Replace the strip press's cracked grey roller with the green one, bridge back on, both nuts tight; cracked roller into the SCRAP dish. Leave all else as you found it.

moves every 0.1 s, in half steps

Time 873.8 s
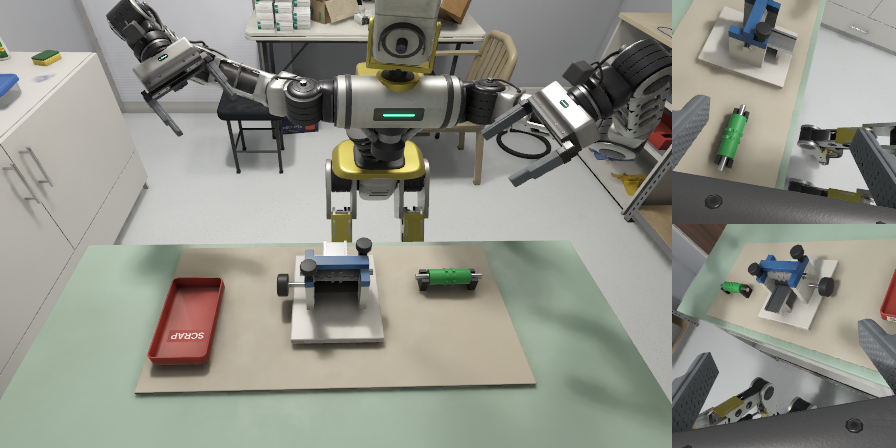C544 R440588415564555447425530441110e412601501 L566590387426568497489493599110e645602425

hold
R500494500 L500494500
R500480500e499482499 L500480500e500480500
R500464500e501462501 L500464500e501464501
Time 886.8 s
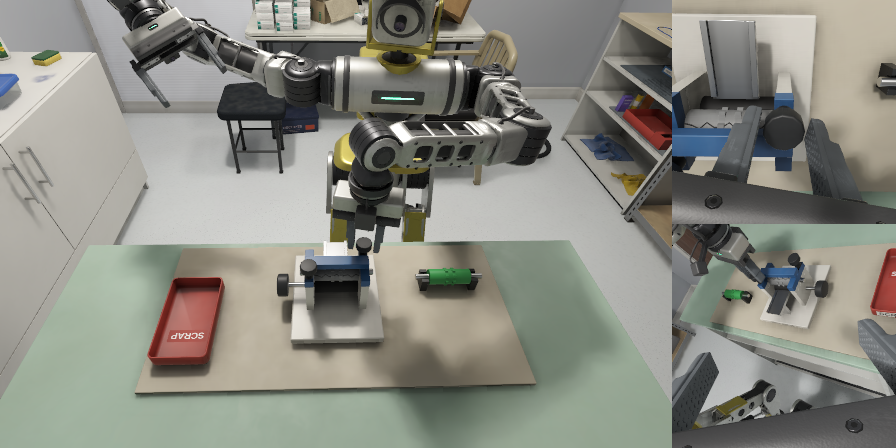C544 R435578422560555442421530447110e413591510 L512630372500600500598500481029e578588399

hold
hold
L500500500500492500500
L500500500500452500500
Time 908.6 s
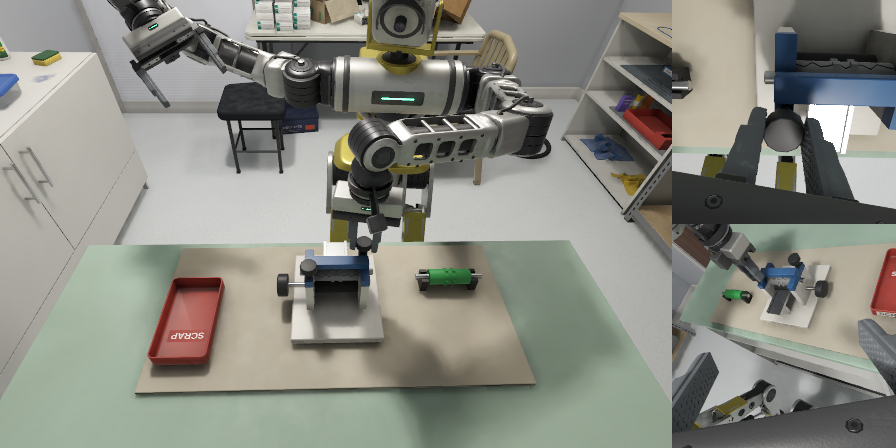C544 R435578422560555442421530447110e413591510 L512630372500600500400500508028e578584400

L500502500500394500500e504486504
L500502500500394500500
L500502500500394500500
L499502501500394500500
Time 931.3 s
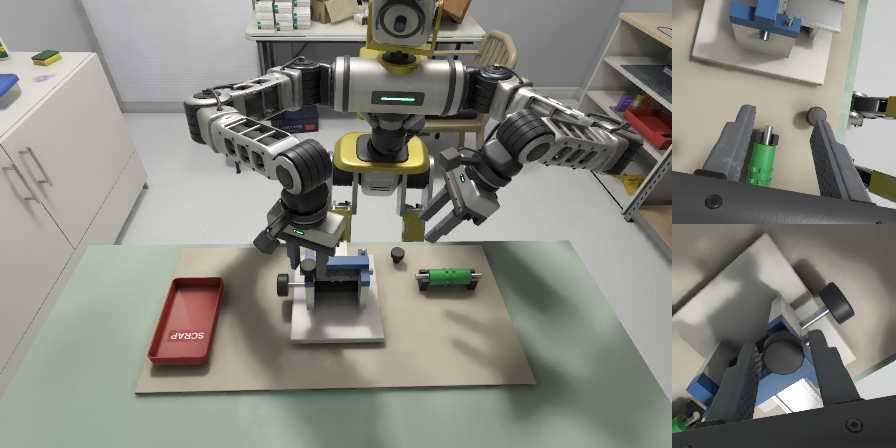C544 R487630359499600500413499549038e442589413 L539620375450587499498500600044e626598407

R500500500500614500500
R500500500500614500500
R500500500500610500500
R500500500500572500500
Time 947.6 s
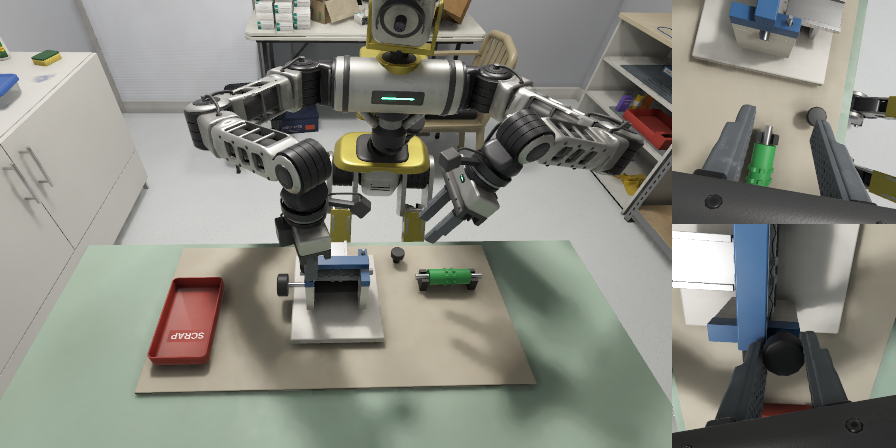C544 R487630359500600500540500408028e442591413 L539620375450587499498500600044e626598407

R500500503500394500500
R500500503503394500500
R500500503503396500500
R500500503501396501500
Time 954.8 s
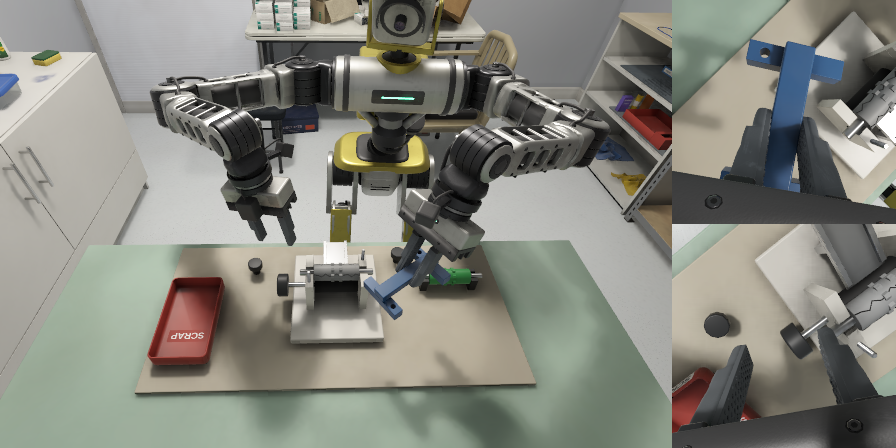C544 R474628374521598496588479457052e419593433 L530620345469592476438500579021e602588399

R555480477518590473500 L604496436496436498500
R556490479521588473500 L603494435493438501500
R556500479524586473500 L603494435491438502500
R551506479527580473500e511502488 L597492440490442504500
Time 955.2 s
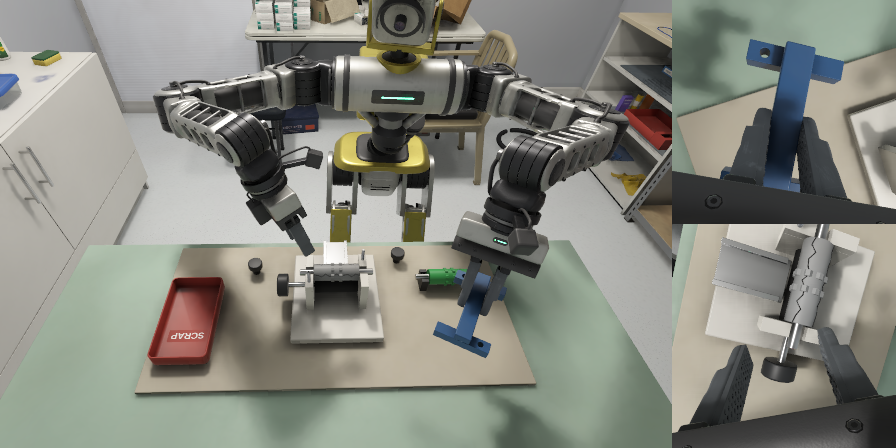C544 R486626370537593493540477411052e422593429 L552619331483590460410501543021e611587401

R545510481525568474500e508504490 L585494448488450505500
R535510485521552481500e506506492 L563494459490462504500
R525510491515536487500e501504499 L543496472493474504500
R512508495509520492500e500506500 L522498486497486503500
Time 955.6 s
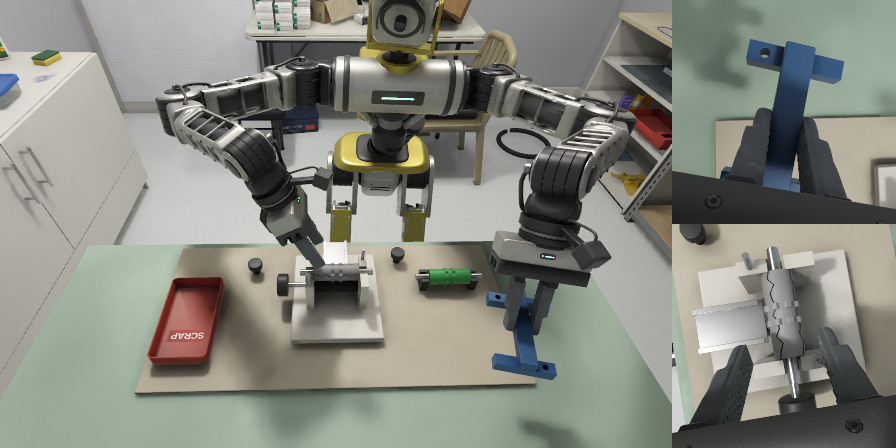C544 R492629367546588491504488401052e423594428 L564618323491587452402500519021e615587403

R503502497503508497500e500502500 L509498495499494501500
R500500500
hold
hold
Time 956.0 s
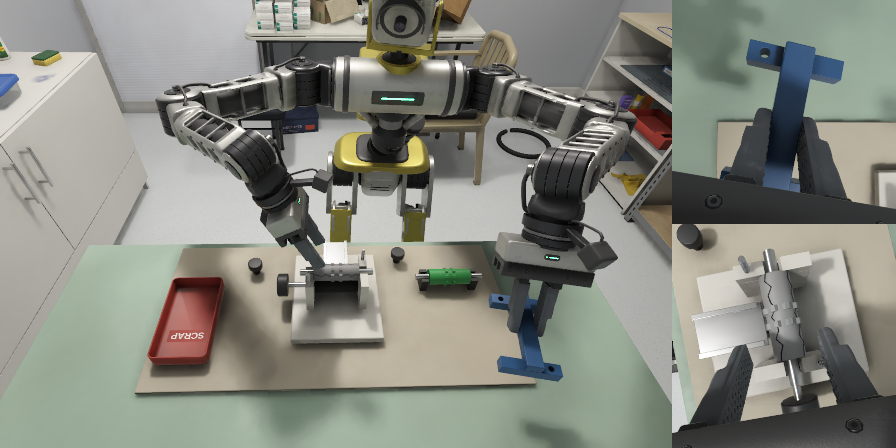C544 R492629366546588490502488401052e423594428 L564618323491587451401500517021e615587403

R504508499
R510516499
R517530498
R521540497
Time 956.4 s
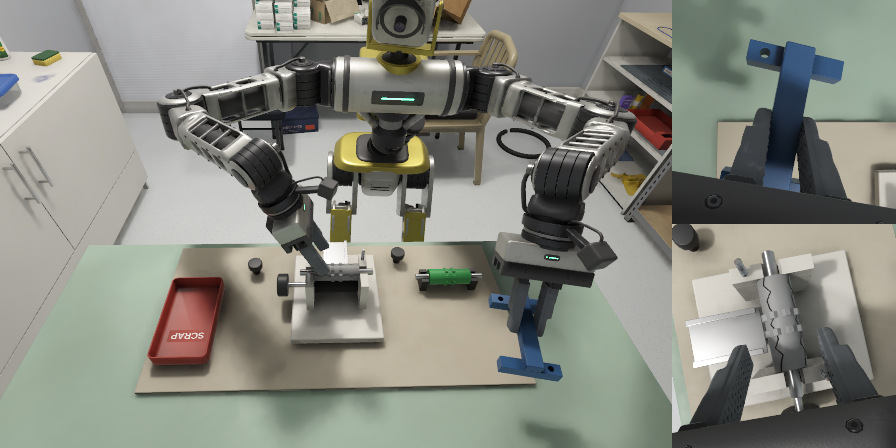C544 R495633366546588490502488401052e424595427 L564618323491587451402500517021e615587403

R524546497
R523542498
R517534498
R511522498
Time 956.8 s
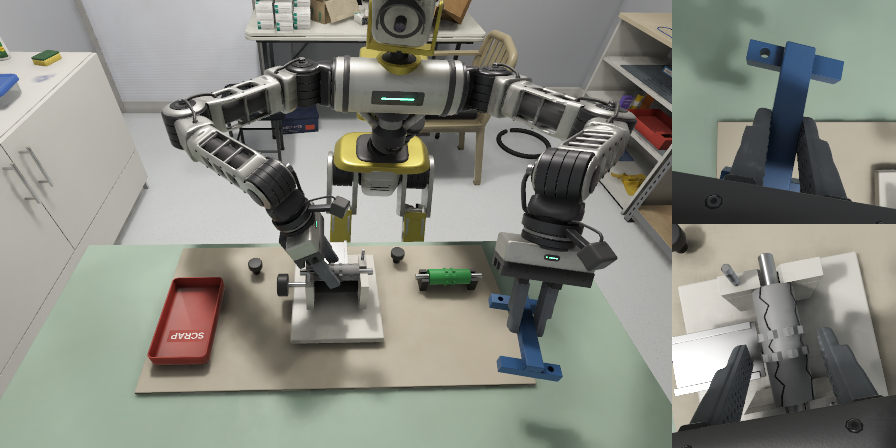C544 R499641365546588491503488401052e426599425 L564618323491587451402500517021e615587403

R506512497
hold
hold
hold
R499498501500500500460
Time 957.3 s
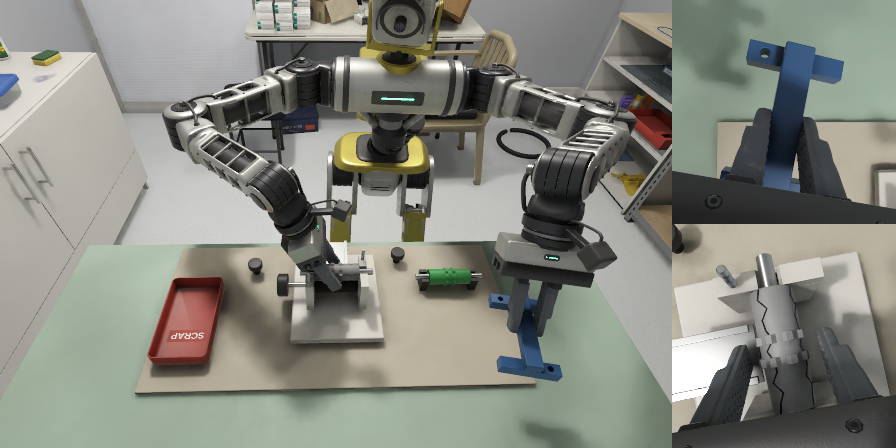C544 R500642365546588491502488401052e426599424 L564618323491587451402500517021e615587403

R499498501500500500460
R500500500500500500465
hold
R500496500
R500488500
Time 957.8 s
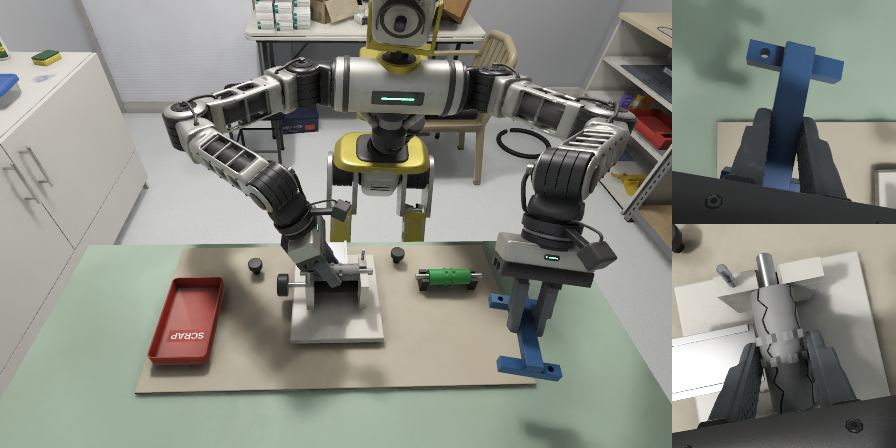C544 R500642365546588491502488401035e426599424 L564618323491587451402500517021e615587403

R501474501
R501460501
R497448500500502500500
R492440497500506500500
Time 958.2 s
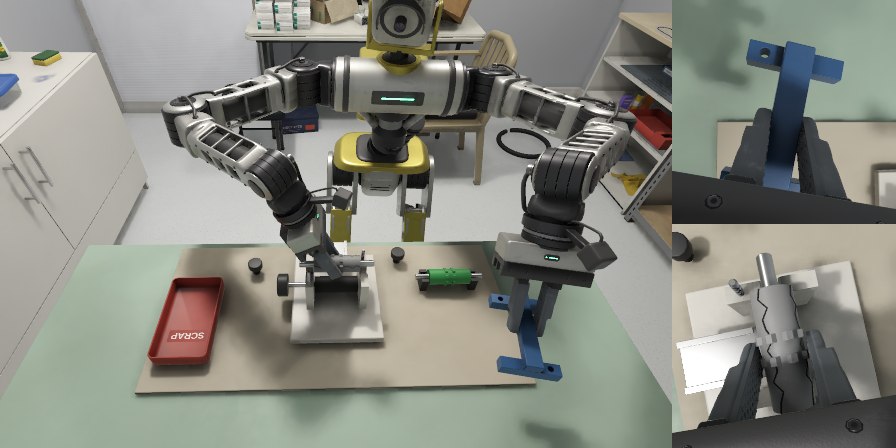C544 R499635365546588490502488401035e427596424 L564618323491587451402500517021e615587403

R478444493503516503500
R455454489507528505500
R429470481508544506500
R406484474507562507500e473480533
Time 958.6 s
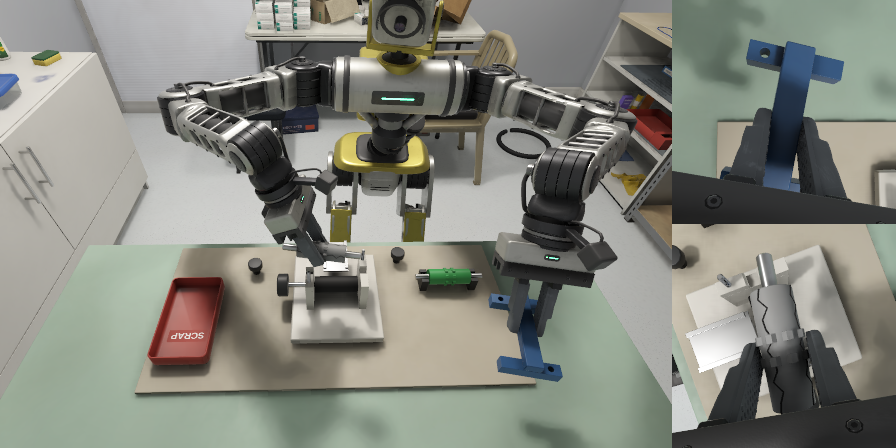C544 R490625363541590485482492402035e425592427 L564618323491587451402500517021e615587403

R394496472507572507500e468484539
R388502471504576504500e470494538
R387514470501576501500e470502541
R390524470499574499500
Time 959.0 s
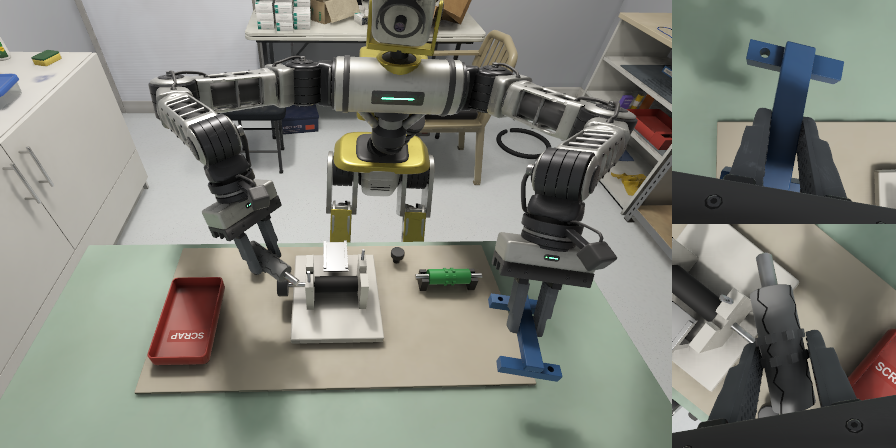C544 R467626357525592470434494425035e418590435 L564618323491587451402500517021e615587403

R391534472496572496500
R394542472493572493500
R399548475490568492500
R409552477489560491500
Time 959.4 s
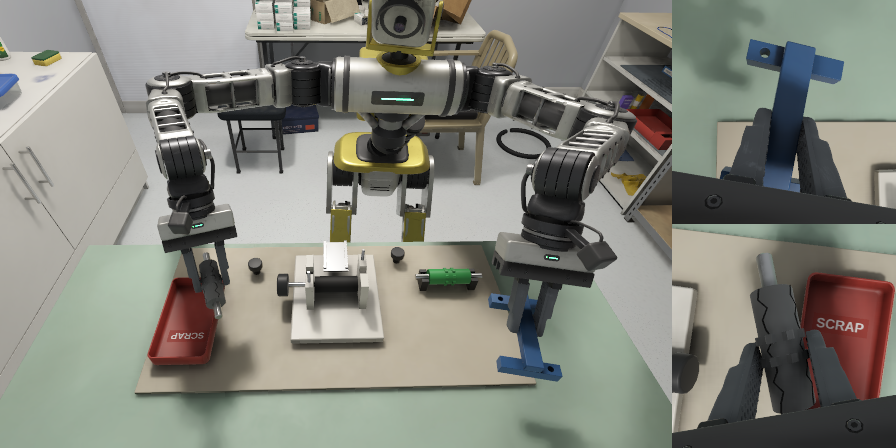C544 R447633352512590458407495463035e413594442 L564618323491587451402500517021e615587403

R426554481489548491500
R447552486492534494500
R468542491496522496500
R486530496497510497500
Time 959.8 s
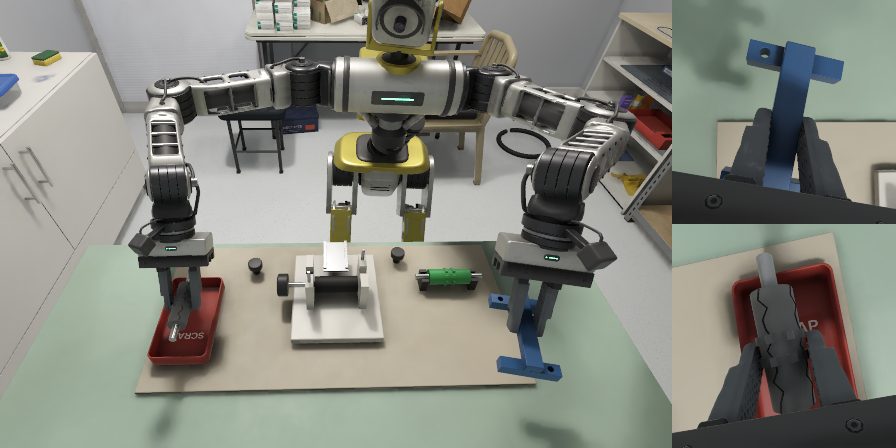C544 R432646348501587450400500496035e412598445 L564618323491587451402500517021e615587403

R497516500
R501506501
hold
hold
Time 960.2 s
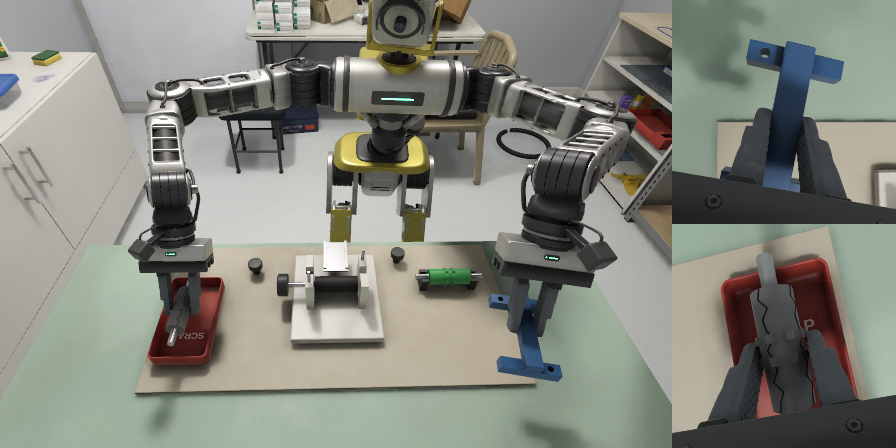C544 R431648348501586449400500497035e411599446 L564618323491587451402500517021e615587403

hold
R501506501
R500514500
R499528501
R499536501
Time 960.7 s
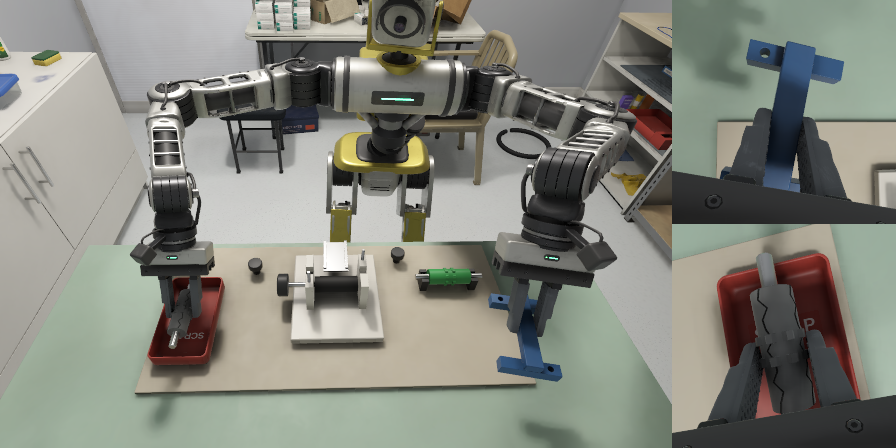C544 R431651348501586449400500497035e411600446 L564618323491587451402500517021e615587403

R499536501
R499528501e497500497
R500518500
R500508500
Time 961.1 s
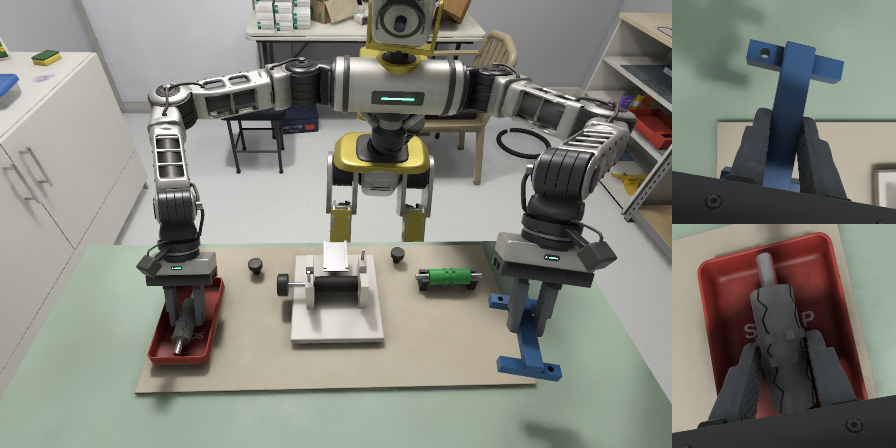C544 R431658348501586449400500497035e412601445 L564618323491587451402500517021e615587403

hold
R500502500500502500500
hold
hold
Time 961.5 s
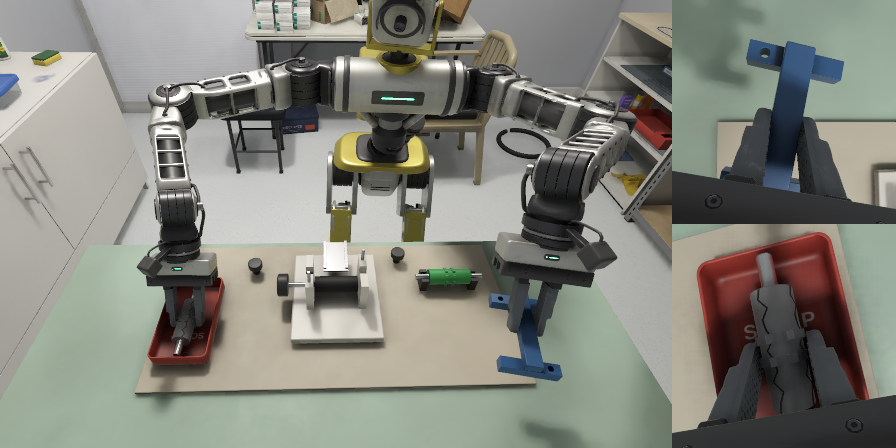C544 R431658348501586449400500498035e412601445 L564618323491587451402500517021e615587403

R500504500500500500517
hold
hold
hold
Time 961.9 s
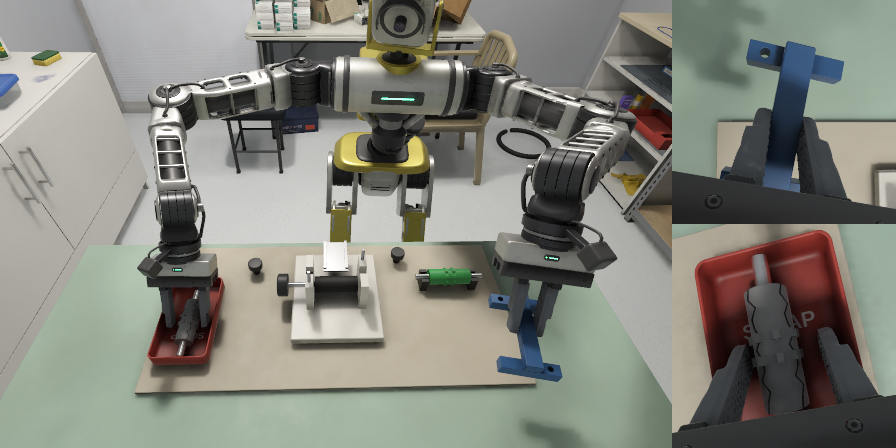C544 R431658348501586449400500498052e412601445 L564618323491587451402500517021e615587403

R500496500
R500488500
R500476500
R504456502501498501500
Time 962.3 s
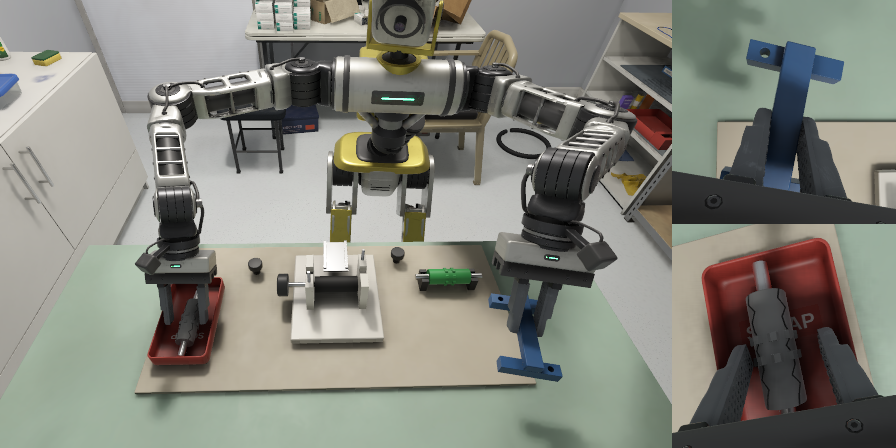C544 R431655348501586449400500498052e412600445 L564618323491587451402500517021e615587403

R510438502501496501500
R528428507503490503500
R552424513504482504500
R580428520505470506500
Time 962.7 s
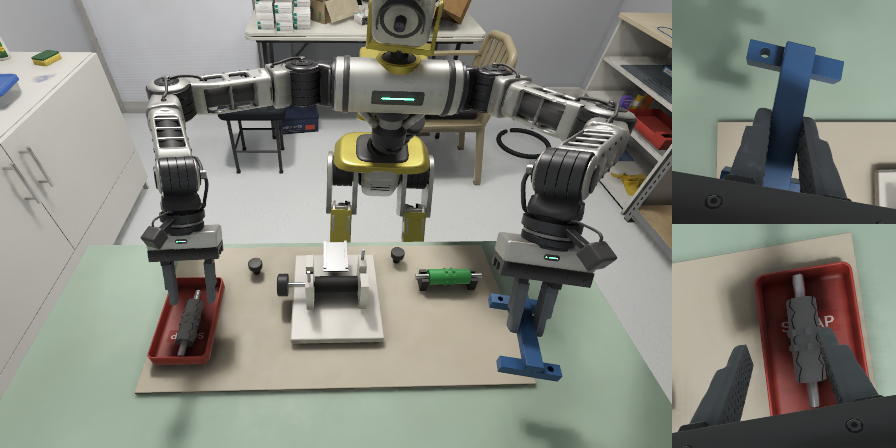C544 R439639350504587451401497488052e412597445 L564618323491587451402500517021e615587403

R599434524504462507500
R613440527505458509500e518470473
R617446529505456509500e525470464
R622456530504454507500e529472460
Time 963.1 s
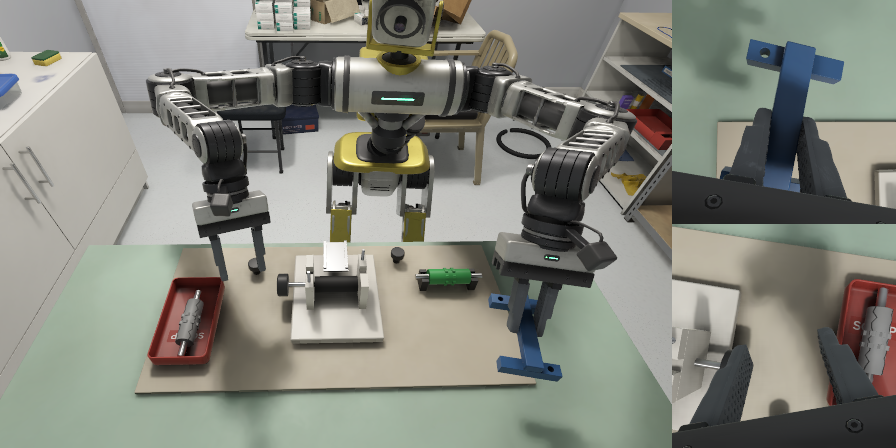C544 R460628355511589456408493461052e416591439 L564618323491587451402500517021e615587403

R624468531503452506500e530474462
R629480532500450506500e536480457
R631492532500450506500
R633498534498450504500
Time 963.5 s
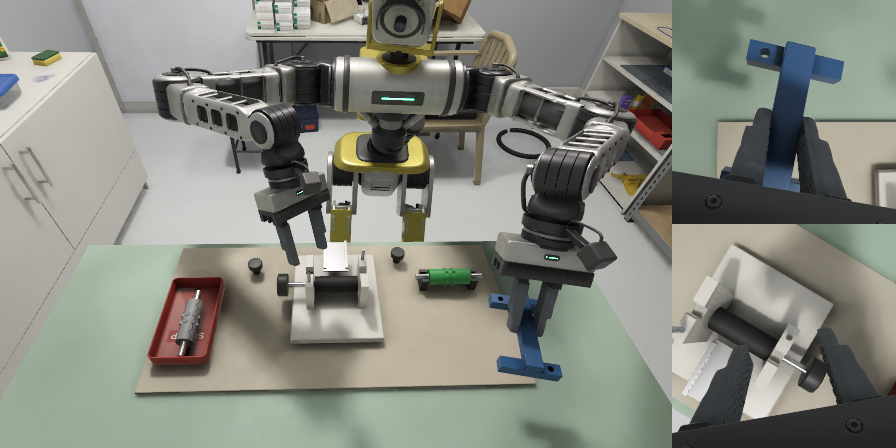C544 R488623361522590463428489431052e423587430 L564618323491587451402500517021e615587403

R633502534497450503500
R631504532496450501500
R627510531496450501500
R619520530493454501500e560500456
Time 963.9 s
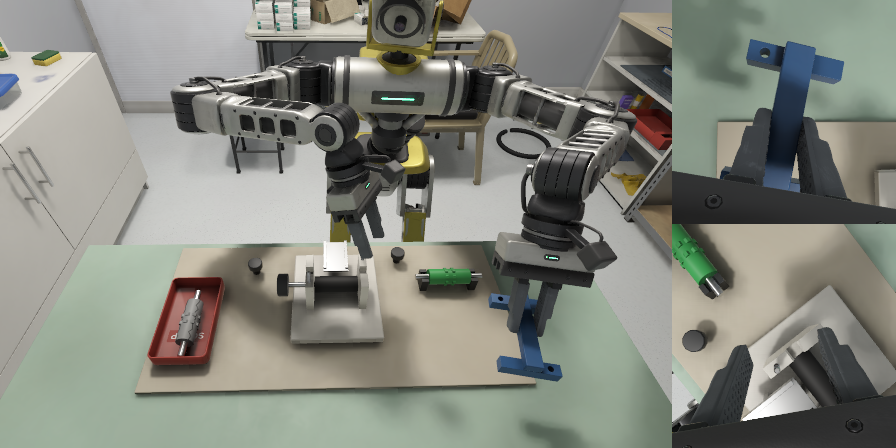C544 R519625368533590471463485409052e435586418 L564618323491587451402500517021e615587403

R612532529492458500500e557506462
R602548527492460497500
R594558523493464498500
R583558520493468498500
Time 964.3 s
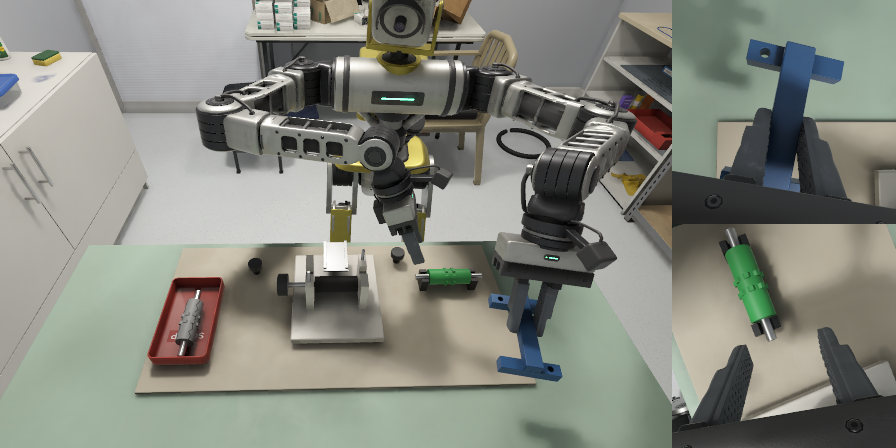C544 R540636373541588477489479403052e448590410 L564618323491587451402500517021e615587403

R571548519493474498500
R550534514494482497500
R531522507496488498500
R514512504
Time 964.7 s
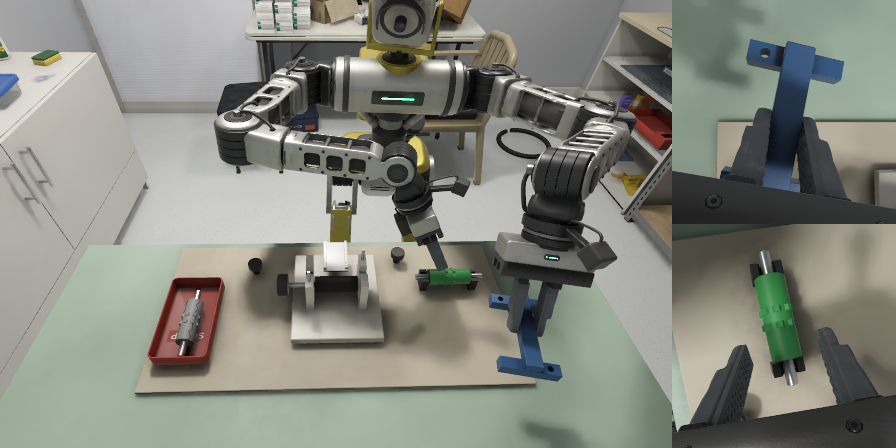C544 R550642376545587479502476403052e456594406 L564618323491587451402500517021e615587403

hold
hold
hold
R504506499
R509516498
